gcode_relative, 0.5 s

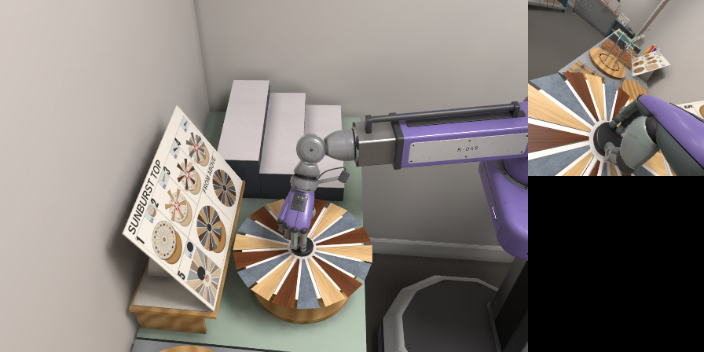R 595 185 156, 0 0 -100, 21 98 0, 23, tips 14 28 120, 23 67 123, 6 65 121, -8 31 76, -18 31 68. Base. Camera 554 944 1109, 12 -71 -69, -99 -12 -4

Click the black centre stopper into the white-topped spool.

G91 G1 X0.3 Y-0.3 Z3.0 A0.0 B0.0 C0.0 S26.8
M100 (thumb) -1.0 -17.1 5.0
M100 (index) 2.3 10.8 1.9
M100 (middle) 0.0 10.2 2.8
M100 (ring) -0.7 0.5 1.9
M100 (little) -1.8 2.0 3.4
